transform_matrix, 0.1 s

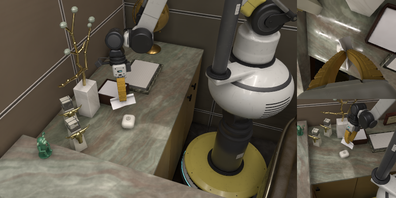R 170 506 109, -25 3 -97, 95 -20 -25, 1. Camera -666 731 862, 70 -29 -66, -38 -93 0
matrix: 0.205 0.945 -0.254 0.170 0.979 -0.204 0.031 0.506 -0.022 -0.255 -0.967 0.109; gripper: 0.001

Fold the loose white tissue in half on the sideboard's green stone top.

matrix: 0.072 0.932 -0.355 0.126 0.997 -0.082 -0.013 0.503 -0.041 -0.353 -0.935 0.106; gripper: 0.004
